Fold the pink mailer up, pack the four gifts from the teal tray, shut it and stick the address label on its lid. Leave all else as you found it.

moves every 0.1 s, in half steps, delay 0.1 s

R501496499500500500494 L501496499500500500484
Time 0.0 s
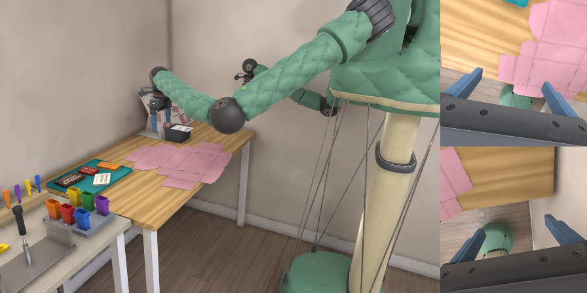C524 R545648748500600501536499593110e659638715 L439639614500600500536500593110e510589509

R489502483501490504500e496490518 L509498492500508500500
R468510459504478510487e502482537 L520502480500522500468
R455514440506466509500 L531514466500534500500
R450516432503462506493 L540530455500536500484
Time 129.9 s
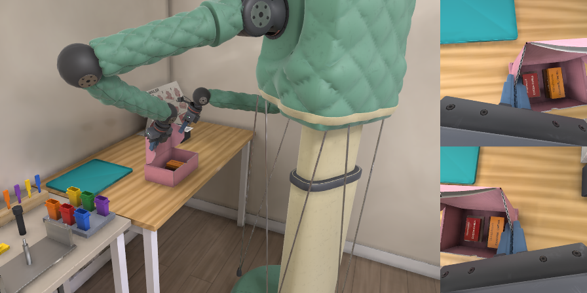C524 R454663658452587510517498599002e604627682 L429663604462587531565501576002e409550486

R500500483499536501500e475522454 L513500513501462499500
R502502482500534506500e486524455 L514502511504466504500
R507506482503534514500e500528449 L520506509508466511500
R514512480507528521500e525532451 L525512503513474521500
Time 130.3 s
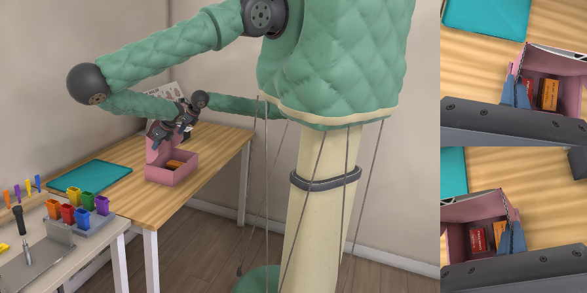C524 R454663656454586520539499592002e602632672 L431663606455586523545500589002e412562488

R520518483511520528500 L528518497515482527500
R524522485512510533500 L530522493517490531500
R526524486514504534500 L527524490517496534500
R526526489517500534500 L524526490517500534500
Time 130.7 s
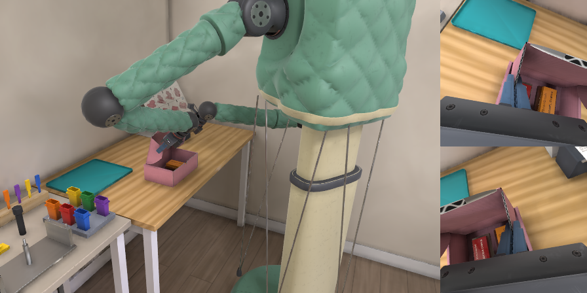C524 R457666652442574534553503585002e611639663 L435666606437574523532497595002e420579488

R523528492518500536500e558518468 L523528489515502536500e538554496
R521528493519496534500 L521530487514504534500e537550500
R520530495521494533500 L519530487512506535500e535546502
R520530497522492531500 L516532487510508535500
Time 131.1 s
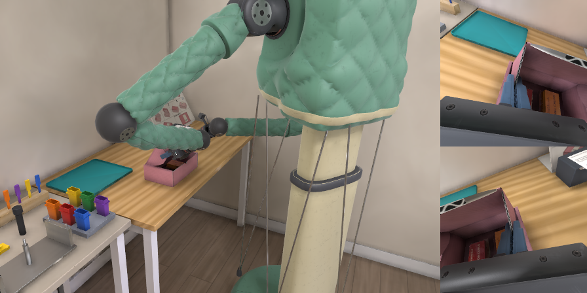C524 R462673650423549541550505587002e625643657 L440672604419549533535495594002e429590487

R517528497522492529514 L516530487508508534500
R513518499515494519500 L513520490505506523500
hold
R503498500
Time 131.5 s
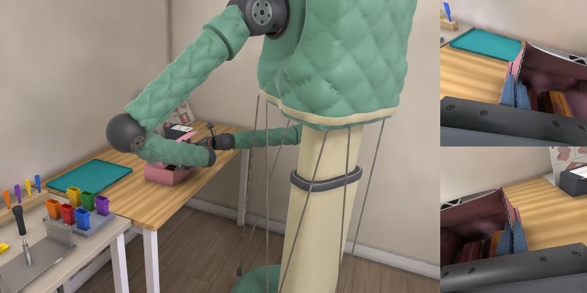C524 R464678650414531542544503590004e634645649 L442677602413531538539498592002e435598487

R506498497
R521490490501500499500
R541484482503498497500e530496510
R553480479503496497500e541494513
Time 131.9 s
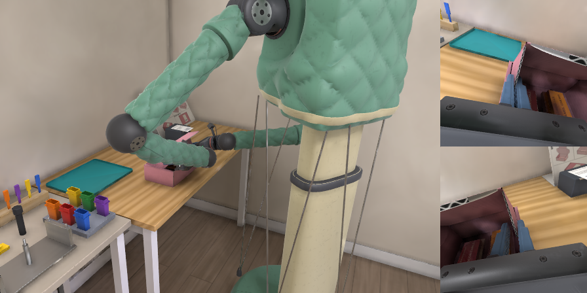C524 R467677649415531542544502590016e636645649 L442677602413530538539497592002e436598487

R552480485503494497503e542492520
R542482512506488492500e531476560
R533484546510480482506
R526476564513476476500
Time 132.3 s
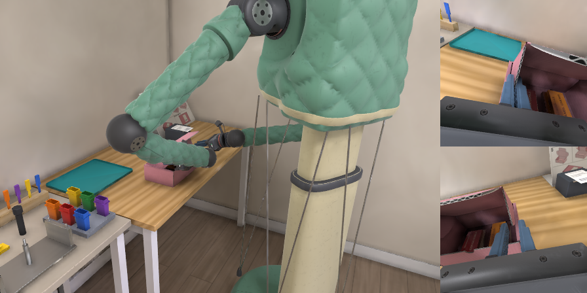C524 R476673648414534537539496592022e645643655 L442677602413530538540498592002e435598487

R521472558512474475503
R515464547512474475500
R512456538512474475503e475410637 L501498499499502499500
R507454527510474476500e463406628
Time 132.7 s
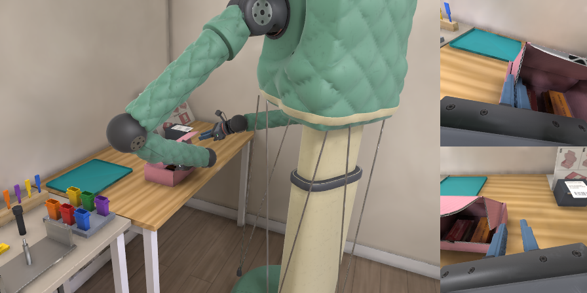C524 R480668660415546526520483596028e646629682 L442677602413530538539497592002e435598487

R504450524512474475503
R498450513510474473500
R496448507510474473503
R492450500512472475500
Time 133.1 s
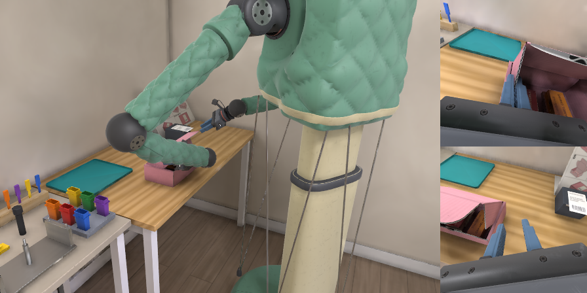C524 R480660664420558517502475597031e638611705 L442677602413531539540498592002e435598487

R489450491512472475503
R485454484510474473500e414402567
R483458480509476475500e410406557
R489472486507484485500
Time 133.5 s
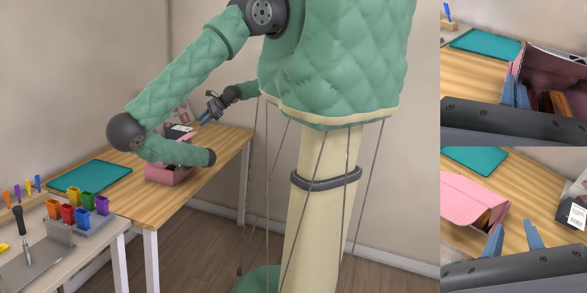C524 R477649662431572507476468592037e625592720 L442677602413531539540498592002e435598487

hold
hold
hold
hold
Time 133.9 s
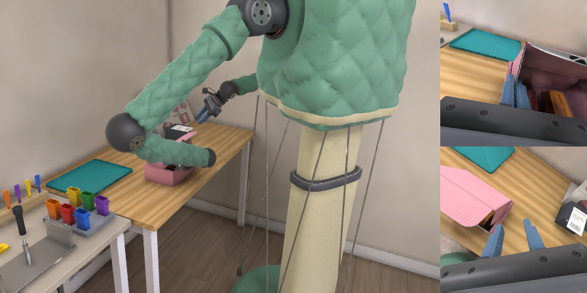C524 R476647661434575505471468590037e618585724 L442677602413531539540498592002e435598487

hold
hold
R501496499
R501496499
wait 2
R492486486504490490503
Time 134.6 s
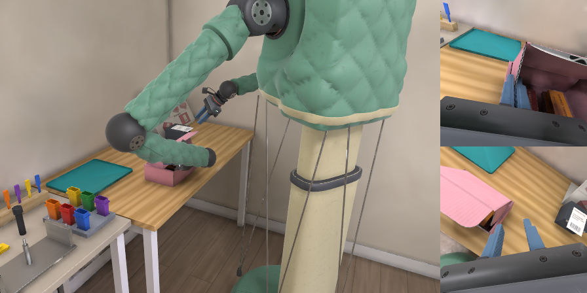C524 R476647661434575505471468590037e618585724 L442677602413531539540498592002e435598487

R480474472509480480506
R472470460512474475500
R475480457512474475503
R474484456512474475500
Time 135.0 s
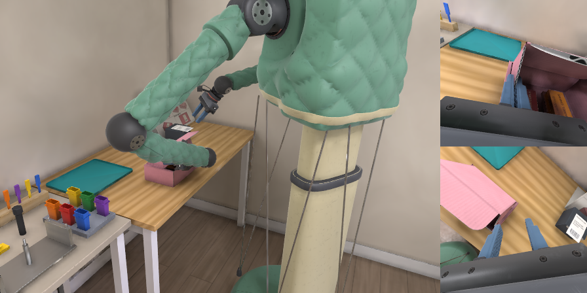C524 R472644656442581502457467584043e605576727 L442677602413531539540498592002e435598487

R474488453512474475503e390436493
R474494450512476475500
R472500449512476475503
R472508446510474473500
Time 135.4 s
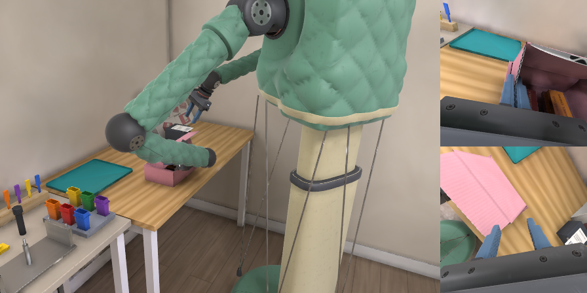C524 R466642647457590500437470572049e584564726 L442677602413531539540498592002e435598487

R475514449512474475503
R476518450510476476500
R479522453510476476503
R481528457510476476500
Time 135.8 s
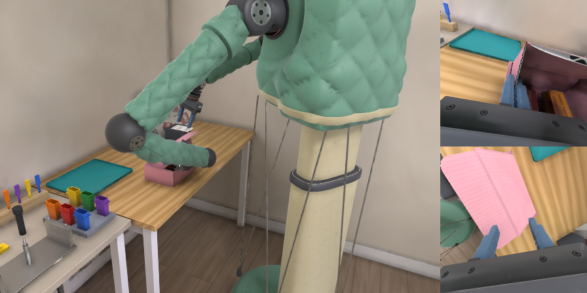C524 R460645636474597501421478557055e563557718 L442677602413531539540498592002e435598487

R485532462512476477500e420492444 L501500501501500499514
R495536474507484485500e449504460
R506532489e480512480 L504498499
R511522497e497516491 L523488489497502500500
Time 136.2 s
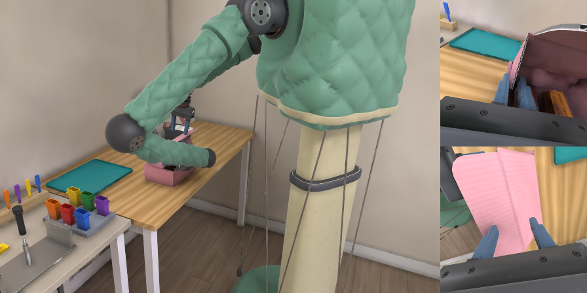C524 R456651629488599505411487543058e549556708 L442678602413531539540498592016e435598487

R507506499 L543480481
L551480475496504501500
L546480469497504500506
L513482442493502490500
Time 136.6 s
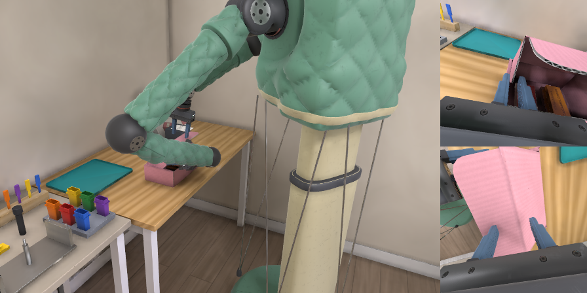C524 R458655629489599505410488542058e549557708 L448675599414531539541499591016e436598485

L477484419489500477512e444402468
L449486413485500470500e421366474
L434488427485500467507
L423490444483500466500
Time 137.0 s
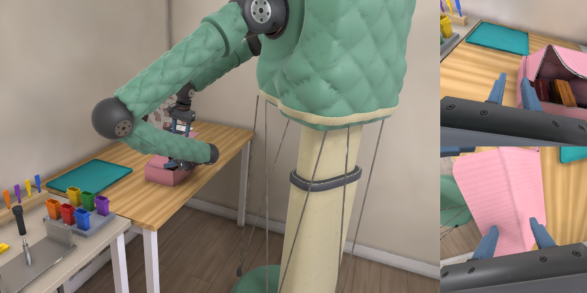C524 R458655629489599505410488542058e549557708 L446672585419545538542500591028e428581479

L418492465483500466506
L415494488483500466500
L415496505485498467507
L415500522483498466500
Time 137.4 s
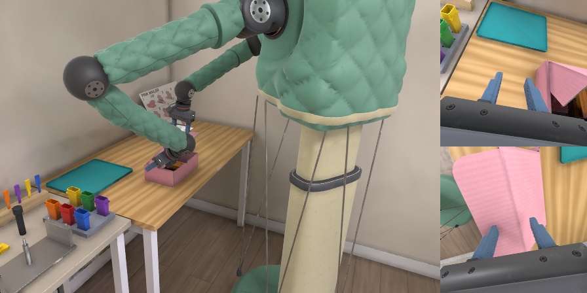C524 R457655629489599505410488542058e549557708 L429672577433567532543500590041e414554479

L420504536483500466506
L429506550483500466500
L434508562483500466507
L448512573483500466500
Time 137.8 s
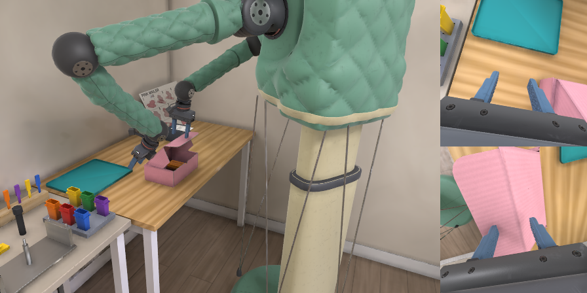C524 R457655629489599505410488542058e549557708 L412673584451584522542501591054e409542484

L458512580486500466506
L475516586486500466500
L485516593483500466507
L502520596483500466500e504606575
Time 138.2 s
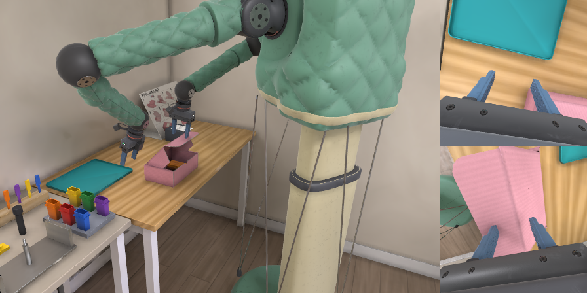C524 R457655629489599505410488542058e549557708 L402676600473595513542500591067e408552490

L516520594483500466506e505602585
L530522591483500466500
L539524588483500466507
L550526577485500467500
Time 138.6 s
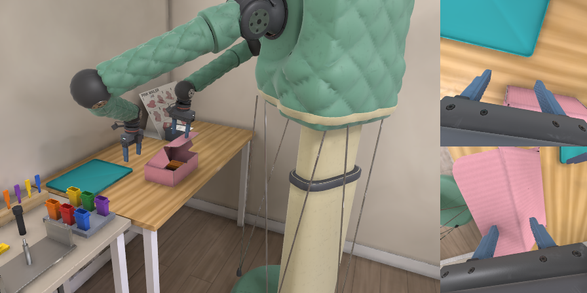C524 R457655629489599505410488542058e549557708 L403681618494600502542500591080e409572505

L557526567485500467506
L563526556485500467500
L566526544485500467507
L565526529485500467500
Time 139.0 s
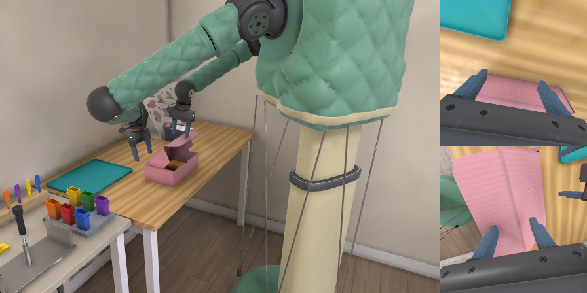C524 R457655629489599505410488542058e549557708 L414687635522597490542500591093e413588522

L556524512485500470500
L535514505490500482500
hold
L501496499
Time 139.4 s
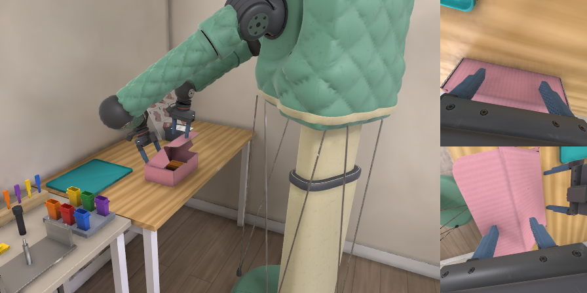C524 R457655629489599505410488542058e549557708 L425693639541589480543500590100e417597532

L503496497500500500500
hold
R503500500 L510496496
R504504501500498500503 L516496490500498500500
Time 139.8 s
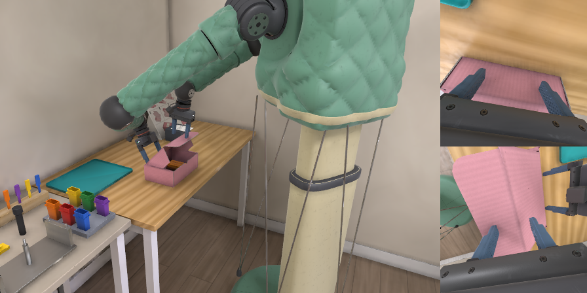C524 R457655629489599505410488542058e549557708 L426693639541589480543500590100e417597533

R507516501 L514496492
R507528499500500497500
R506536500499500496500
R501538501496500493500
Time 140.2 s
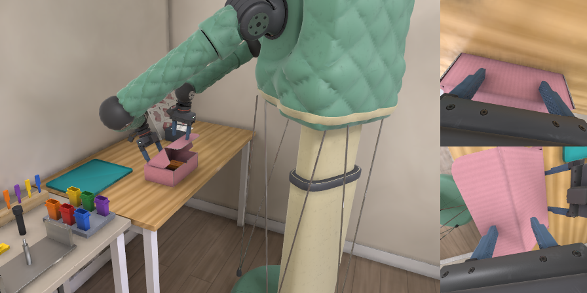C524 R458657629490599505410489542061e549559707 L427693638541589481542500591100e417597531

R497540503494500489500
R494542503494500489496
R494530503501500501500
R496522504507500516492
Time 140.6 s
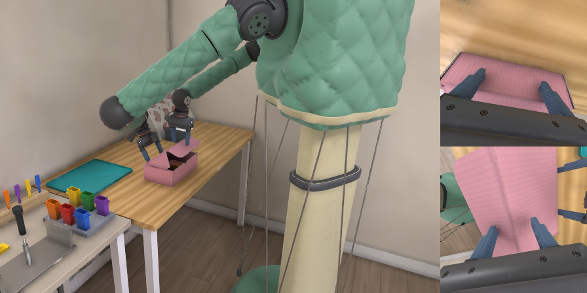C524 R458666629499600500409498542062e548564704 L427692638541589481542500591100e417597531

R497514503511500523500e503502500
R500510503512500524497
R501510501512500524500
R501512501511500523497
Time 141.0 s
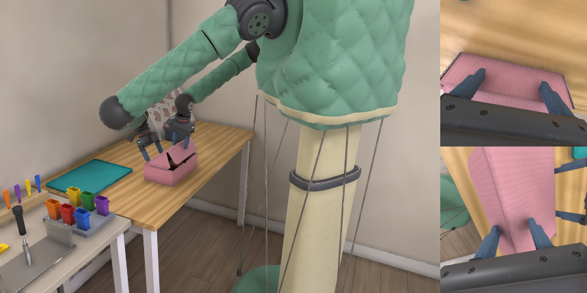C524 R457670629487599506410486542052e549565704 L427692638541589481542500591100e417597531

R501512501510500521500
R501512501510500521500
R504516501511500526500
R504520501512500527500
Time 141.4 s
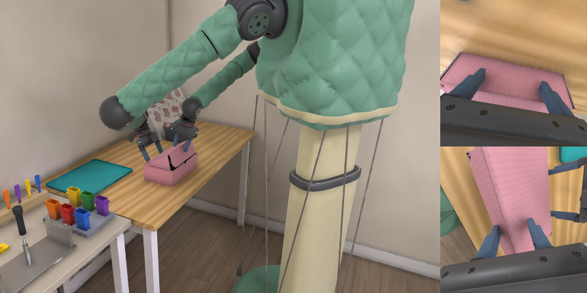C524 R458672629473596512413471540050e552568705 L427692638541589481542500591100e417597531

R507524499512500524500
R507522499511500520500
R507518499508500517500
R507516499506500511520
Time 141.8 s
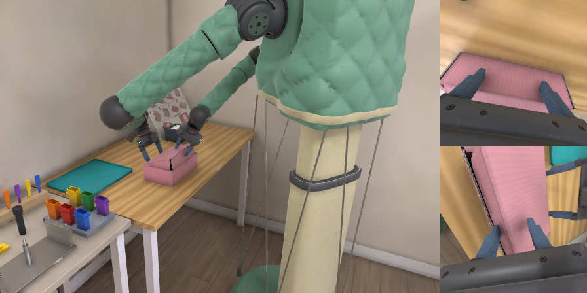C524 R458676628460590518418456538050e555574704 L427692638541589481542500591100e417597531

R511512497499500499500
R516508496494500486535e489492497
R523506489492500480500e486488497
R528508486490500482500e489492497
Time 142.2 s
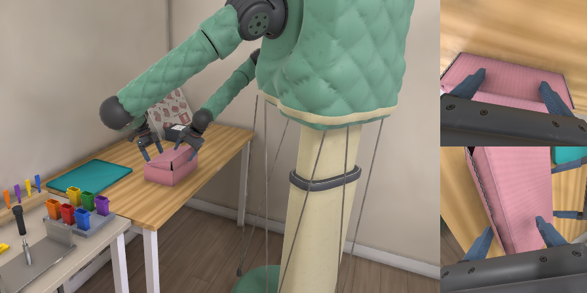C524 R461680628460590519419456538085e556575704 L427693638541589481542500591100e417597531

R527512488490500482500e492498494
R520518492490500479500
R516522493490500479500
R511524494490500482500
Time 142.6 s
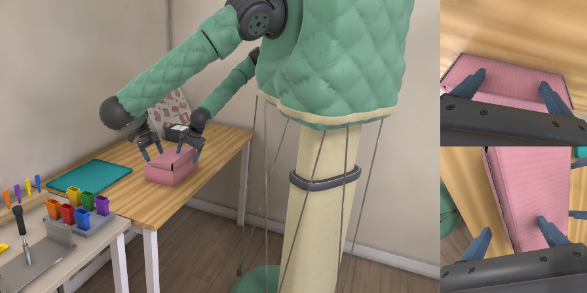C524 R465682626471595514414468540085e554574704 L427693638541589481542500591100e417597531

R509522497494500486500
R506518497496500490500
R506510497497500494500
R504496499497500497495
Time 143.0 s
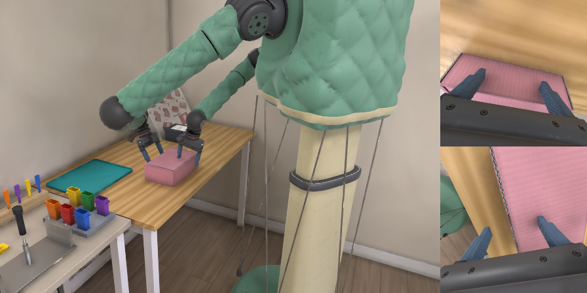C524 R466687625483598508411481541085e553576702 L427693638542589481542500591100e417597531

R501456501
R499420501e490456518
R500432500e487460513
R501472499
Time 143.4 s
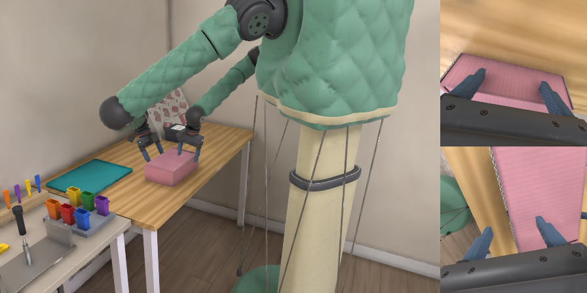C524 R466680625484598507411482541080e553571704 L427693638541589481542500591100e417597531

hold
hold
hold
hold
hold
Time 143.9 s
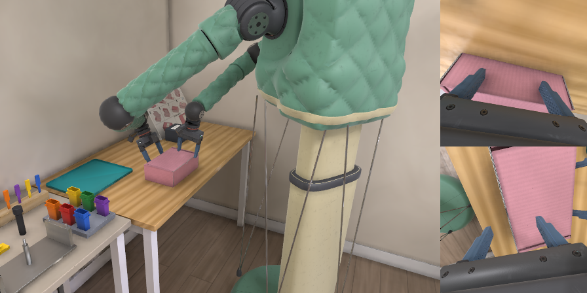C524 R466677625484598507411482541080e552569705 L427693638541589481542500591100e417597531

hold
hold
R504498499
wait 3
R508476543504500507497 L493458504
R513456585508500517500 L483422503501500501497
R517450612511500523500 L486412474503500506500
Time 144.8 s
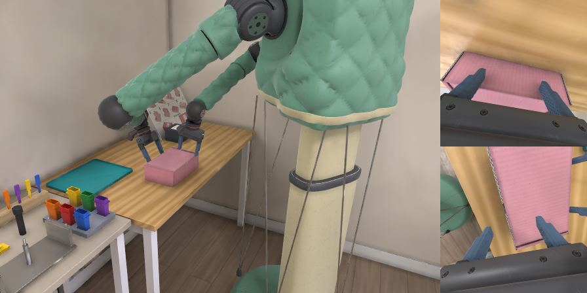C524 R467674631481598509411479541078e554568707 L426688638541589481542500591100e417596531

R516464610511500526491 L501432438504500507500e474442439
R509476615514500531500 L507446412504500510500
R503492615517500534494e575496542 L507456404503502509495
R499508610517500534500e572514530 L508462402504502507500
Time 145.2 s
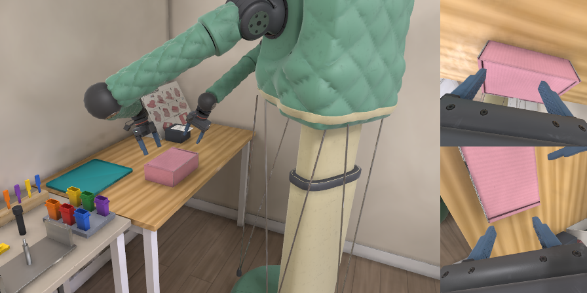C524 R469668651465592516416461539068e569561720 L425676628537592483542500591097e411583518

R493520610518500536495e573532521 L505462402504500507500
R490528607517500537500e575548511 L507464404504500507500
R489532612517500537495e578556505 L507464404503500509496
R492528612515500536500e572558499 L507464407503500509500
